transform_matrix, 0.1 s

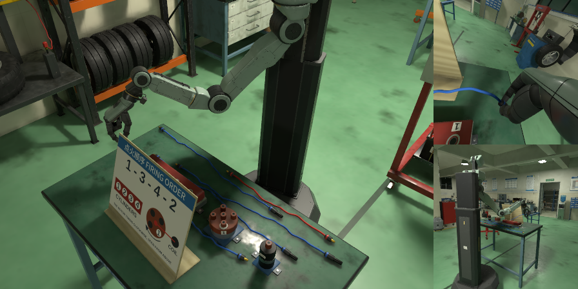R 592 -493 975, 12 13 -98, 69 -72 -1, 0, tips 17 44 147, 22 72 149, 8 54 76, -14 52 67. Base. Camera 1470 389 1920, -68 -35 -64, -45 90 -1
matrix: 0.710 0.695 0.117 0.592 0.683 -0.719 0.131 -0.493 0.175 -0.013 -0.984 0.975; gripper: 0.000; thumb: 0.017 0.044 0.147; index: 0.022 0.072 0.149; middle: 0.008 0.054 0.076; ring: -0.014 0.052 0.067
base: 0.000 0.000 0.000

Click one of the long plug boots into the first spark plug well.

matrix: 0.698 0.682 0.220 0.589 0.637 -0.731 0.245 -0.487 0.328 -0.031 -0.944 1.001; thumb: 0.027 0.069 0.137; index: 0.026 0.047 0.138
